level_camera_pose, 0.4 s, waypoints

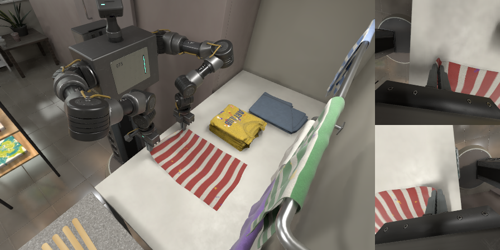R -149 756 575, 0 100 0, -77 0 64, 2. L 10 816 769, 1 100 0, 76 -1 -64, 4. Base. Camera 1649, 3 72 70, 100 -4 0
R463689394500600500423500564002 L502704442501600500576499436004 B500500500

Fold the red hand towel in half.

R463689394499600501424499565000 L503703442499600500577501436007
